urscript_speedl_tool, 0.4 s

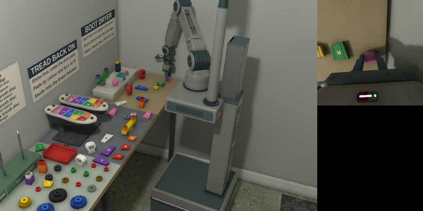R 99 1149 2268, 2 100 6, 35 -6 93, 35. Base. Camera 1174, 2 52 85, 100 -3 0

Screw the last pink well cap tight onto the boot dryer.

speedl(in_tool([0.013, -0.033, -0.090, 0.00, 0.03, -0.35]), a=5)
rq_move(186)
set_base([0.000, 0.000, 0.000])
